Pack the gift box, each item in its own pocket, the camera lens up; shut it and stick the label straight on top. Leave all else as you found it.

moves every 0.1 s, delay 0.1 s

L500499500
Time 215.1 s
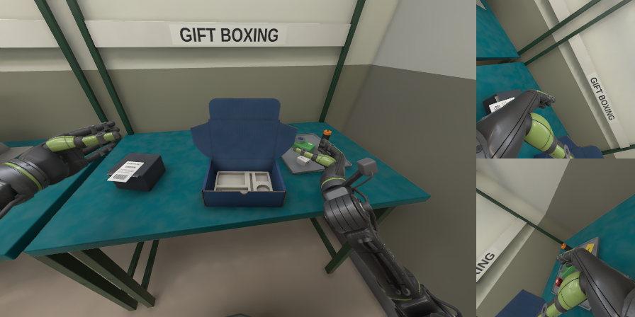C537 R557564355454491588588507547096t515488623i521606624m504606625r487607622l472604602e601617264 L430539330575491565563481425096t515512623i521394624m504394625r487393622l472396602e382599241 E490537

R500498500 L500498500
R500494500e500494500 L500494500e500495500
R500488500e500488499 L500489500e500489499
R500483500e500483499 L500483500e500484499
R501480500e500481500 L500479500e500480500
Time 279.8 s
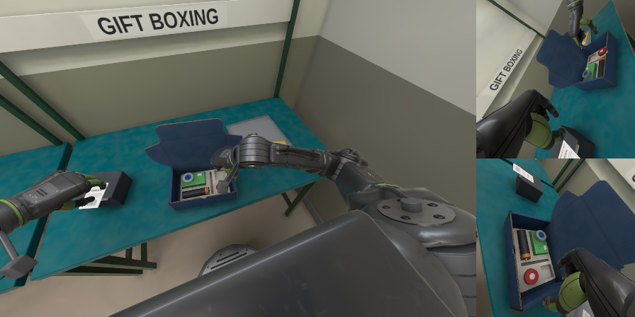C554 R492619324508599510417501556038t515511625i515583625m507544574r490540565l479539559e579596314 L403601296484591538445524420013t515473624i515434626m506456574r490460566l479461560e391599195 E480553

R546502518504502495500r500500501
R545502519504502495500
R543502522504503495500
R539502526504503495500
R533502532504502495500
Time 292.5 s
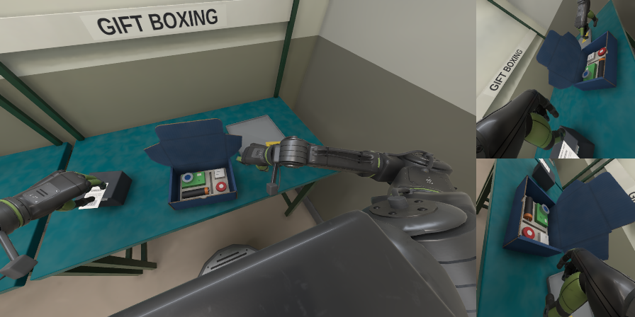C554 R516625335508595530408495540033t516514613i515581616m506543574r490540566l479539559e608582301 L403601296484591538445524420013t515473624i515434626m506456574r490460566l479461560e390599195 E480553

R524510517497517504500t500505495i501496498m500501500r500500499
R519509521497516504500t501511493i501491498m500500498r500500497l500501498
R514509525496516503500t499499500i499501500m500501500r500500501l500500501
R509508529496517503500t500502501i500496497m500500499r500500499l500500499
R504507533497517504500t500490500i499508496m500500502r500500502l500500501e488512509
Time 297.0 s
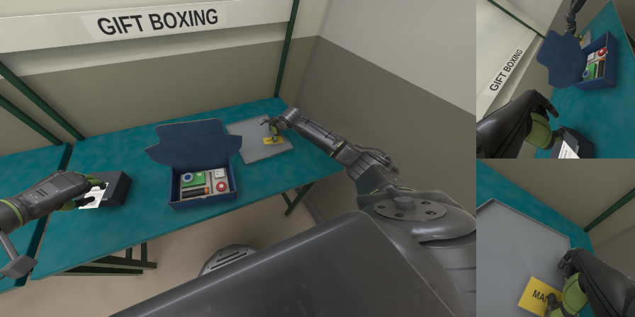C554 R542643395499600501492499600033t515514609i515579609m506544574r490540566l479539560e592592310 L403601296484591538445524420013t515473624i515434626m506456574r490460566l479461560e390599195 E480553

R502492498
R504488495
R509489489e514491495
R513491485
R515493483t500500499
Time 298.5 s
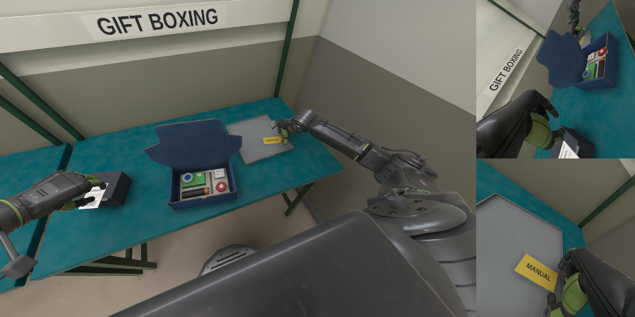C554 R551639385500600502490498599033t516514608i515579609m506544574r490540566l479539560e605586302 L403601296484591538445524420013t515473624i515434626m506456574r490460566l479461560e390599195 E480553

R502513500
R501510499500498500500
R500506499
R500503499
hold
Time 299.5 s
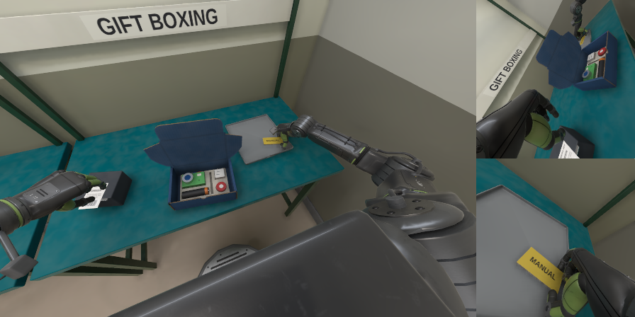C554 R552645385500600501486499599025t517519607i517575608m506544574r490540566l479539560e604588302 L403601296484591538445524420013t515473624i515434626m506456574r490460566l479461560e390599195 E480553

Rt500503499i500496499m500500498r500500498l500500498
Rt500506498i501494497m500500497r500500497l501500497
Rm500500497
Rt500507498i501493498m500500497r500500497l501501497
Rm500500497r500500497
Rt501507499m500500497l500500498
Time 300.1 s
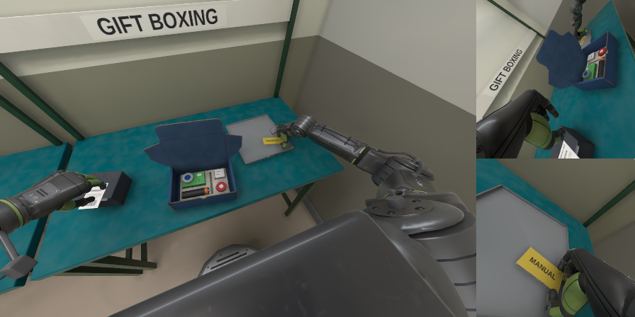C554 R552645385500600501486499599024t516520606i517574607m506544571r490540563l479539557e604588302 L403601296484591538445524420013t515473624i515434626m506456574r490460566l479461560e390599195 E480553

R500497499m500500497r500500497l500500498
R500495499
R500492500m500500497r500501497l500501498
R500489500
R500483499t500507498m500500497r500501498l500501498
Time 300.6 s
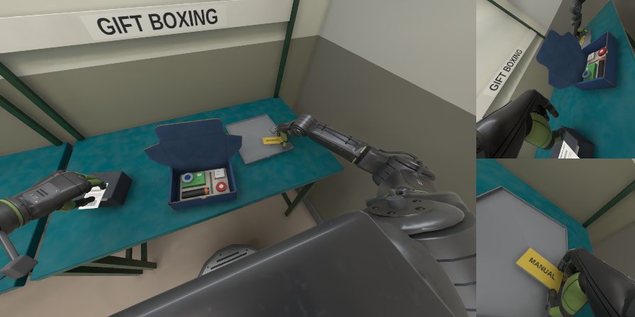C554 R552644385500600501486499599024t517520607i517574607m506544566r490540559l479540553e605587302 L403601296484591538445524420013t515473624i515434626m506456574r490460566l479461560e390599195 E480553

R500478499
R498475497501499501500
R495476493501496502500m500501499r499501499l500501499
R489482486502492503500
R483488479504488504500
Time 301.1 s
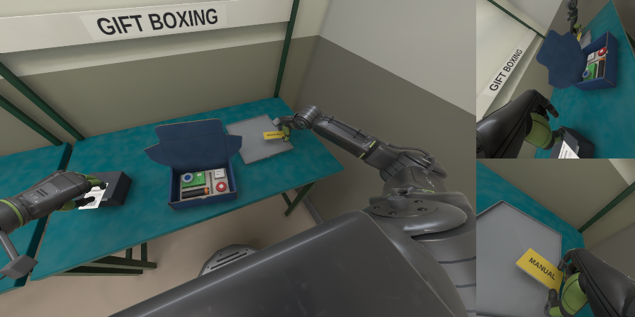C554 R551633384498600502483497599024t516520607i516574607m506544563r490541557l478541551e607583302 L403601296484591538445524420013t515473624i515434626m506456574r490460566l479461560e390599195 E480553

R480492474504485505500
R479493473504483506500
R478494472505483506500
R478493472505483506500 L502499500500501500500
R479493472504483506500 L510500500501503498500
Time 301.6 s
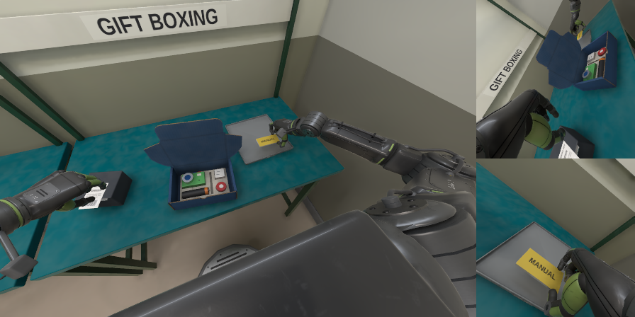C554 R540628371488599509457487590024t516520607i516574607m506545563r490542556l478542551e614577296 L403601296484591538445524420013t515473624i515434626m506456574r490460566l479461560e390599195 E480553

R480492472504483506500 L520500501503506495500
R480491471505483506500 L532501502505510492500
R480491471505483506500 L540501503506513490500
R480491471504483506500 L544502504506514490500
R481492472504483506500 L545502505506514490500e515518511
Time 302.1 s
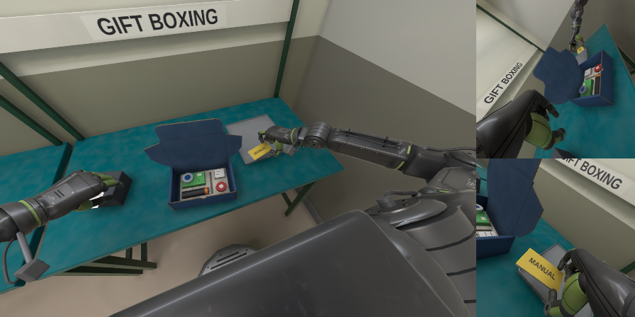C554 R527623354473596512432472568024t516520607i516574607m506545563r490542556l478542551e619569292 L419602298503589546436537432013t515473624i515434626m506456574r490460566l479461560e395604197 E480553

R481491473505483506500 L545502505506514489500e518520511
R480491472505483506500 L545502504506513489500e518519511
R479492472504483506500 L545502504506513489500e518518512
R478492473504483506500 L544502505506514489500e520518514
R476492473505482506500 L544502505506514489500e522518516
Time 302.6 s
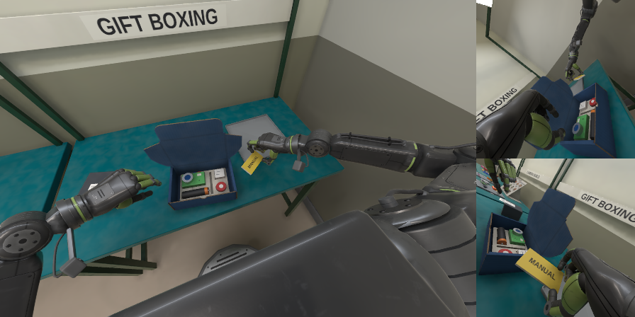C554 R517619341461591509419461543024t516520607i516574607m506545563r490542556l478542551e620566292 L442603301529581551431555452013t515473624i515434626m506456574r490460566l479461560e402613202 E480553

R475493474505482506500 L544502505506514489500
R475493475504483506500 L544503505506514489500
R474493476505483506500e489523505 L544503506507514489500
R474494476505483506500e486524507 L544503505506514489500
R474494478504483506500 L542502505506513490500
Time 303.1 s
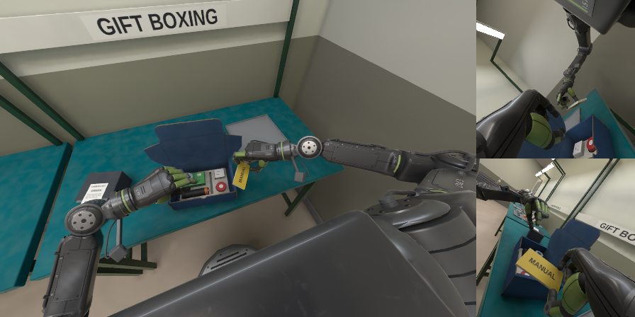C554 R503616327449586503415449512024t516520607i516574607m506545563r490542556l478542551e616575294 L468604304557566548435573478013t515473624i515434626m506456574r490460566l479461560e415622212 E480553

R479496482503487504500 L534502504505510492500
R486497487503491503500 L523501503503507494500
R493497493502495502500 L511500500501504497500
R497498497 L503499499501501499500
hold
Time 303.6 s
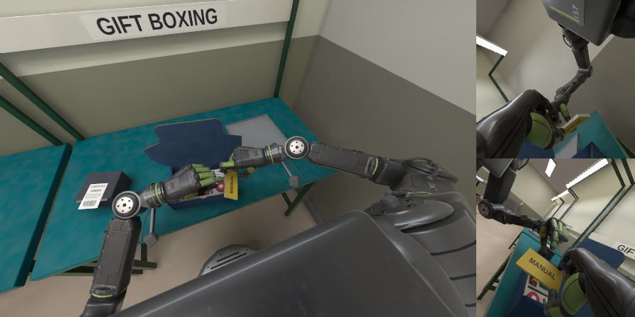C554 R494614318443582496419442491024t516520607i516574607m506545563r490542556l478542551e610584296 L485605306573555541442581494013t515473624i515434626m506456574r490460566l479461560e425626220 E480553

hold
hold
hold
L498500498
R499500500 L497500498
hold
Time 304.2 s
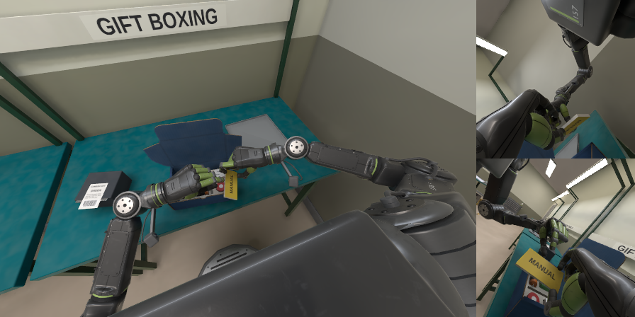C554 R494614318442582496419442491024t516520607i516574607m506545563r490542556l478542551e610585296 L484605306573554542443582494013t515473624i515434626m506456574r490460566l479461560e425626219 E480553

hold
hold
L501502498500503499500
L502505497501505498500
L504507497502506498500
L507508497502505499500
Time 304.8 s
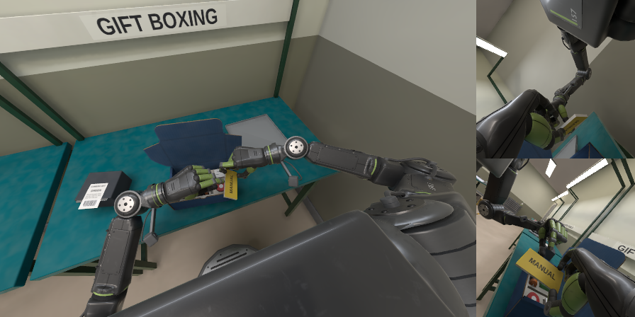C554 R494614318442582496419442491024t516520607i516574607m506545563r490542556l478542551e610585297 L485606306575553539444583497013t515473624i515434626m506456574r490460566l479461560e425626220 E480553

L509507498501503499500
L510507498
L508505499
L505503499
L502501499
